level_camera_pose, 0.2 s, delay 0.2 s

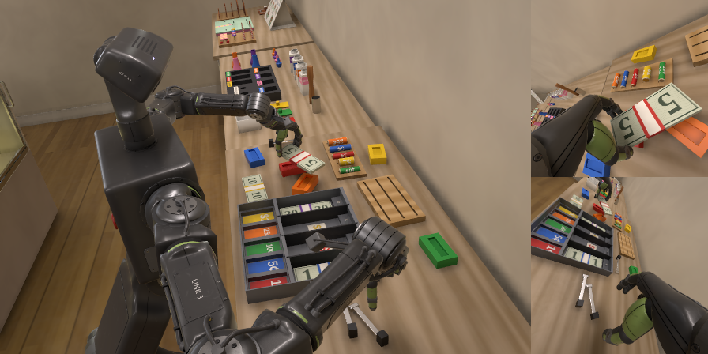R 129 664 630, 1 100 0, 29 0 96, 77, tips 15 1 124, 24 92 126, 6 93 125, -10 41 66, -22 39 59. L -17 739 1334, -7 100 7, -72 0 -70, 59, tips 14 -11 125, 24 -85 125, 6 -86 125, -10 -43 56, -22 -42 51. Base. Camera 847, -7 53 84, 99 12 0
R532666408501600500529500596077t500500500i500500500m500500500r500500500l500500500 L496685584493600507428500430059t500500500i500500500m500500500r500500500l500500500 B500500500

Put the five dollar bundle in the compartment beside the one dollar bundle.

R532666408501600500529500596076l500500499 L499684570494599511410500456044t505450483i498528495m499526494r500501500
